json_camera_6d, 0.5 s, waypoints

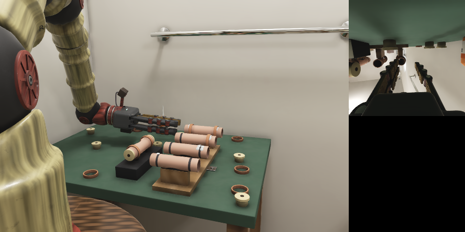R -6 26 932, 98 14 -14, 17 -26 95, 50. Camera 336, -2 -97 -26
{"arm": {"position": [-0.006, 0.026, 0.932], "rotation": [-0.102, 0.956, 0.276, 0.171, -0.256, 0.951], "gripper": 0.050}}

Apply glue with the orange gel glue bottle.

{"arm": {"position": [-0.079, 0.017, 1.003], "rotation": [-0.174, 0.975, 0.138, -0.515, -0.209, 0.831], "gripper": 0.053}}
